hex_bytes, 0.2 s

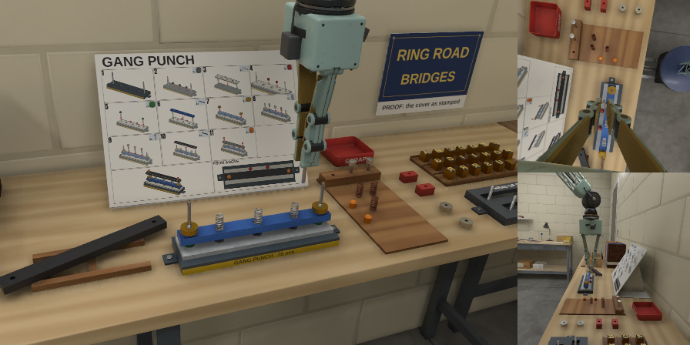R 106 366 761, 0 100 2, 35 2 -94, 14. Camera 533, 3 48 88, 100 -6 0

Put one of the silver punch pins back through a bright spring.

73D8B882D800800800FFF
